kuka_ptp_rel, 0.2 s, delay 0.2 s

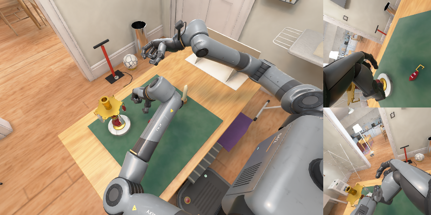R joints 45 51 -25 113 65 -59 89, 641 -64 334, 5 87 -50, 98 -14 -16, 10, tips 17 27 108, 26 65 109, 6 43 75, -13 40 66. L joints 59 34 -59 106 27 -97 46, 600 44 161, 8 40 -91, -96 27 3, 27, tips 17 -14 111, 26 -71 109, 6 -44 75, -13 -40 67. Torso joints 671. Camera 240 243 762, 39 -37 -84, -72 -70 -3

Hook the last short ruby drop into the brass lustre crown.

R: PTP_REL {A1 -0.02, A2 0.05, A3 0.07, A4 0.06, A5 0.05, A6 -0.03, A7 0.01}
R: GRIP(10.5)
L: PTP_REL {A1 -0.86, A2 -3.71, A3 -4.85, A4 -5.33, A5 -2.46, A6 -1.17, A7 5.93}
L: GRIP(19.2)
L: SET_thumb({thumb_x 0.2, thumb_y 1.9, thumb_z -1.9})
L: SET_index({index_x -0.3, index_y 0.7, index_z -0.1})
L: SET_ring({ring_x 0.0, ring_y -1.0, ring_z -0.1})
